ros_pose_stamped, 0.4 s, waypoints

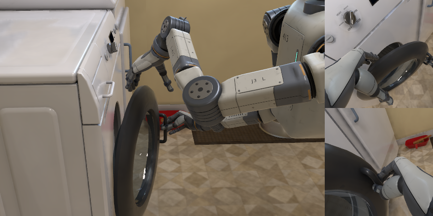R 372 -447 480, 90 0 -44, 1 -100 1, 1, tips 16 37 123, 19 51 124, 5 55 126, -13 55 121, -28 51 110. L 419 -203 754, -14 -18 -97, -90 43 5, 96, tips 15 12 123, 21 -106 124, 4 -106 125, -13 -107 122, -28 -104 102. Camera 426 801 1169, -3 -90 -44, -100 4 0
right_pose: {position: {x: 0.3723, y: -0.4467, z: 0.4805}, orientation: {x: 0.848, y: 0.005, z: 0.529, w: 0.002}}
right_gripper: {position: 0.0014}
right_thumb: {thumb_x: 0.0155, thumb_y: 0.0366, thumb_z: 0.1234}
right_index: {index_x: 0.0190, index_y: 0.0509, index_z: 0.1240}
right_middle: {middle_x: 0.0047, middle_y: 0.0551, middle_z: 0.1257}
right_ring: {ring_x: -0.0129, ring_y: 0.0547, ring_z: 0.1212}
right_little: {little_x: -0.0281, little_y: 0.0505, little_z: 0.1096}
left_pose: {position: {x: 0.4186, y: -0.2032, z: 0.7537}, orientation: {x: 0.530, y: -0.840, z: 0.038, w: 0.107}}
left_gripper: {position: 0.0960}
left_thumb: {thumb_x: 0.0150, thumb_y: 0.0120, thumb_z: 0.1231}
left_index: {index_x: 0.0211, index_y: -0.1057, index_z: 0.1242}
left_middle: {middle_x: 0.0040, middle_y: -0.1062, middle_z: 0.1253}
left_ring: {ring_x: -0.0126, ring_y: -0.1069, ring_z: 0.1215}
left_little: {little_x: -0.0282, little_y: -0.1044, little_z: 0.1022}

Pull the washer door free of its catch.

right_pose: {position: {x: 0.2952, y: -0.4106, z: 0.4832}, orientation: {x: 0.845, y: -0.005, z: 0.535, w: 0.002}}
right_gripper: {position: 0.0000}
right_thumb: {thumb_x: 0.0191, thumb_y: 0.0687, thumb_z: 0.1076}
right_index: {index_x: 0.0198, index_y: 0.0347, index_z: 0.1160}
right_middle: {middle_x: 0.0049, middle_y: 0.0440, middle_z: 0.1201}
right_ring: {ring_x: -0.0120, ring_y: 0.0490, ring_z: 0.1196}
right_little: {little_x: -0.0278, little_y: 0.0512, little_z: 0.1096}
left_pose: {position: {x: 0.4185, y: -0.2035, z: 0.7536}, orientation: {x: 0.530, y: -0.840, z: 0.039, w: 0.107}}
